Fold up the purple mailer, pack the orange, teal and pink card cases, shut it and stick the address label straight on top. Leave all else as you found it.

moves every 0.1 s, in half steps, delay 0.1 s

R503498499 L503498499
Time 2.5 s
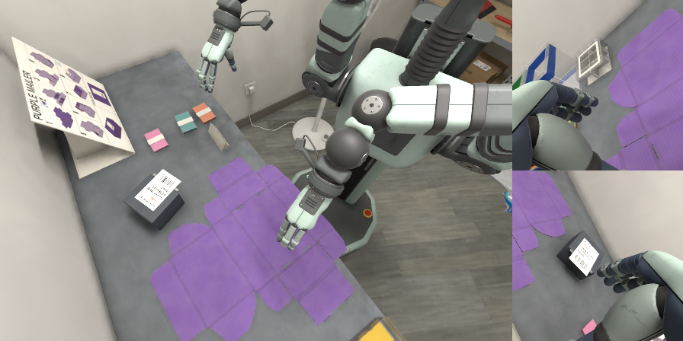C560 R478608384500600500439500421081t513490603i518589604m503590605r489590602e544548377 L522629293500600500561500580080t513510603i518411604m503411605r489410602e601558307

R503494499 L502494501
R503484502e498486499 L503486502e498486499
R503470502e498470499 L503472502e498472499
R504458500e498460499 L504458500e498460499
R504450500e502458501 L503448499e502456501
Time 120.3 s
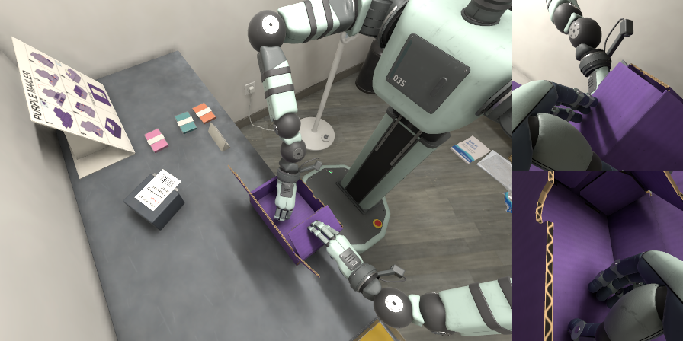C560 R523680321493600500489499401033t513520604i517565605m503566605r490566602e507586396 L546661291469584545547555431080t512511603i518411604m504409604r490410603e615584257

Rt501494501
Rt501493501 L499502506498500499500t500497501i500503501m500505501r500503499
Rt500492502i500502501 L494506513495500497500t500495501i500505501m500507500r500504499
Rt500491502 L489512517494500494500
Rt500491502 L487514520494500494500t500495500i500505500m500506500r500505500
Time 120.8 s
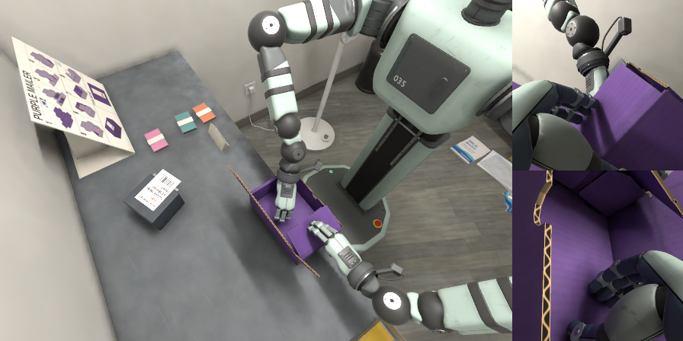C560 R523680321493600500489499401035t513518604i517565606m503566605r490566602e507586396 L545663293470585543548552430079t512506604i518415605m503413605r490414602e613583258

Rt500490501i501501500 L488516519492500495500t500494500i500505500m500506500r500506500
Rt500489501 L489514517490502494500t500494500i500505500m500506500r500506500
Rt500488500i500499499 L492514514488500493500t500494500i500505500m500506500r500506500
L495514508486500492500t500494500i500505500m500506500r500506500
Rt500487500 L498512503485500490500t500494500i500506500m500506500r500506500e489482507
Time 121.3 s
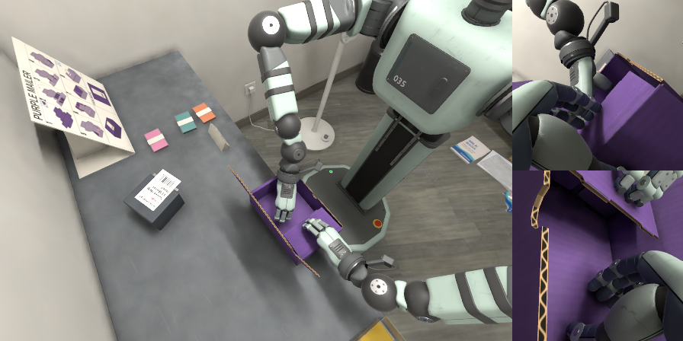C560 R523680320493600500489499401036t513517604i518565605m503566605r490566602e507586396 L543667296476590536551543425064t512498604i517422605m503421605r490423602e607581260

L500512504483500489500t500494500i500500501m500500501r500506500
Rt500486501 L500510504481500488500t501492500i500505500m500502500
Rt500486501 L498510503481500486500
Rt500485501 L498510503481500486500i500507500m500503500r500502500
L498510503480500487500t500494500i500507500m500504500r500503500
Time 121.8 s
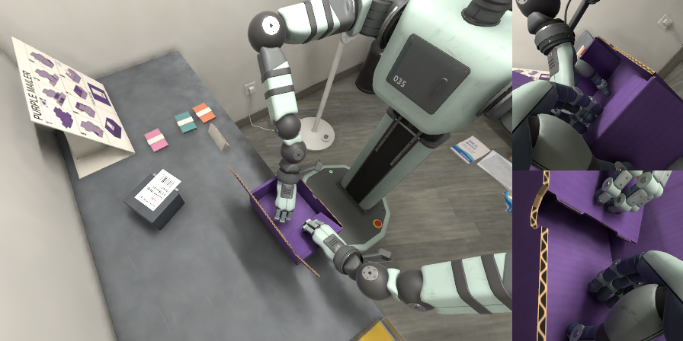C560 R523680320493600500489499401037t513516604i518565605m503566605r490566602e507586396 L543670296487597520554524420054t513492604i518426605m503424605r490429602e602574263

Rt500484500 L501510503478500486500t500494500r500504500
L502510501478500486500t500493500i500506500m500503500
Rt500483500 L503512499482500487500i500505500m500503500r500503500
L501512498484500488500t500495500i500505500m500503500r500503500
L501512498485500490500t500495500i500505500m500503500r500503500
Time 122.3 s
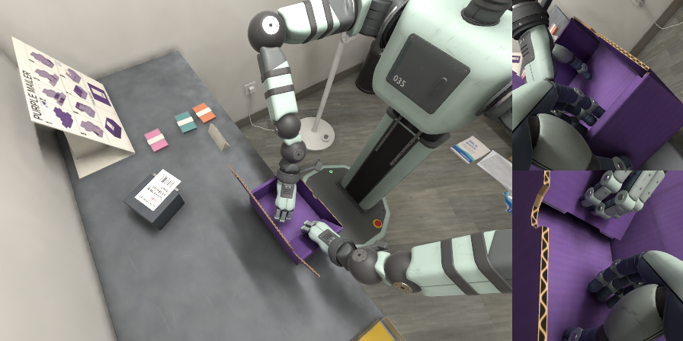C560 R523680321493600500489499401042t513511605i518565605m503566605r490566602e507586396 L544672295497600504556505417044t513486604i518431605m503429605r490433602e596568267

L502514497486500492500t500495500i500505500m500503500r500504500
Rt499493499 L504514498488500493500t500495499m500503500
Rt499496500 L502514497490500494500t500495499i500505500m500504500r500504500
Rt499500500 L504512498493500496500t500496499m500504500
Rt501513500i500493499m500496499 L504508498t500496500i500504500r500503500
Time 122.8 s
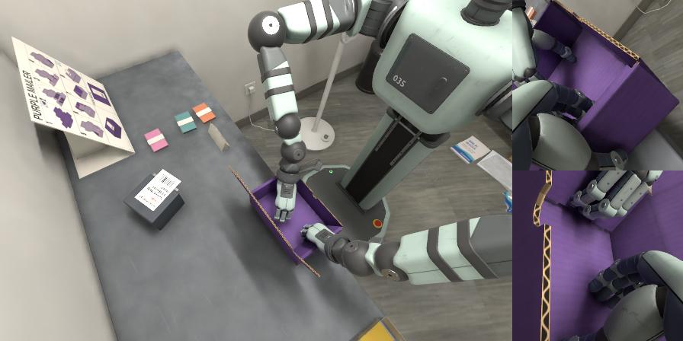C560 R523680321493600500489499401051t512502604i518565605m503566605r490566602e507586396 L544676293504600493556492417033t513480604i518436605m503433605r490437602e591566271

Rt502533495i500483497m500491498 L504506498i500504500m500503500r500503500
Rt504548487i499474493m500487496 L502506497t500497500i500504500m500503500r500503500
Rt505548485i499480494 L502506497502500501500t500495499i500505499m500503500r500501500
Rt501499501i500515503m500507502 L503504495505500503500t500493499i500506499m500504500
Rt499475506m500512504 L504502493507500504500t501492498i500506499r500501500
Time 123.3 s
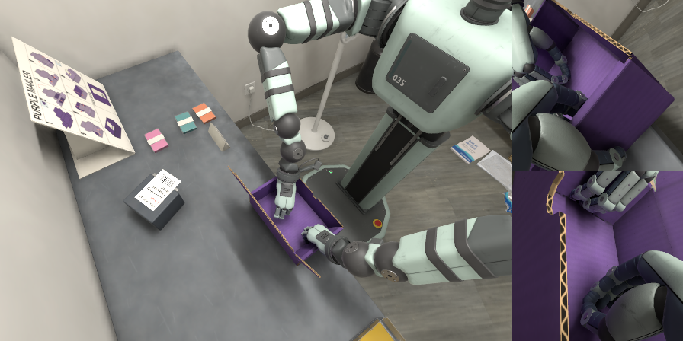C560 R523681322493600500489499401000t513537599i517545600m503553601r490565602e507586396 L545677293503600495556494417027t513478604i518439605m504438605r490440602e591568270

Rt500476506i501522506m500515505 L506502494507500504500t501491498i500507499m500503499
Rt500478503i501519503m500511502 L506500494507500504500t501490498i500509499m500504499
Rt500480502i501515501m500507501 L505500496507500504500i500510498m500505498r500502500
Rt500481502i501514501 L502500497505500503500t501490498i499511498m500506499r500503499
Rt500482501i501511500m500499500 L502500497505500503500t501489496i499513497m500507498r500504499
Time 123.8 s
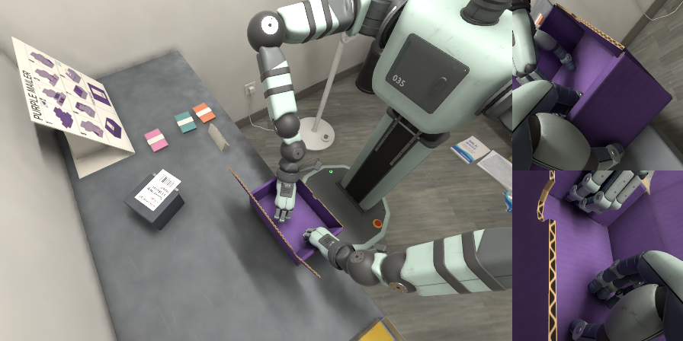C560 R523680321493600499489498401037t513519603i518568605m503570606r490566602e507586396 L545677292500600500556501417023t513474604i518438606m503438605r490439602e594569268

Rt500483501i500499500m500496499 Lt501488496
Rt500485500i500494500m500495499 L501500498502500501500t501487496i500514497m500507498
Rt500486500i499492500 L501498498t501487496
Rt500489500 Lt501486495i500515496m500508498r500504499
Lt501484495i499515496
